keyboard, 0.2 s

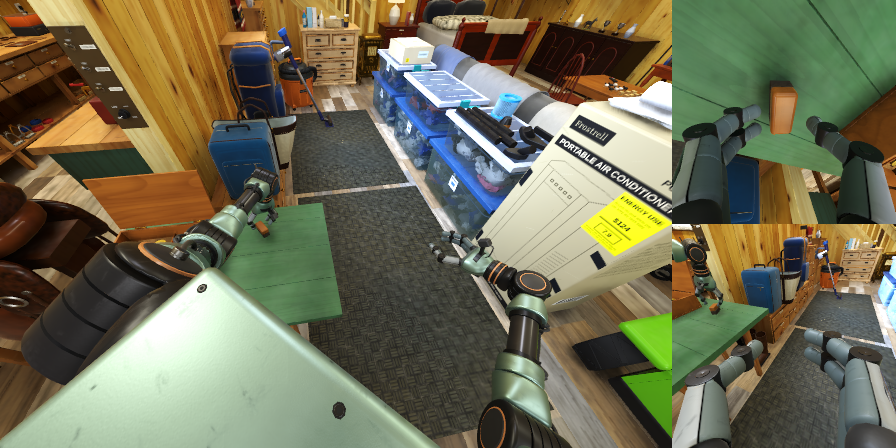R 327 561 411, -56 26 78, 81 1 58, 46, tips 0 -32 145, 12 30 146, -12 31 147. L -300 699 602, -29 96 1, -70 -20 -68, 50, tips 0 34 146, 12 -33 146, -12 -33 147. Base. Camera 760, 1 76 65, 100 -1 0

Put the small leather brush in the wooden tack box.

L> a2 f15 w1
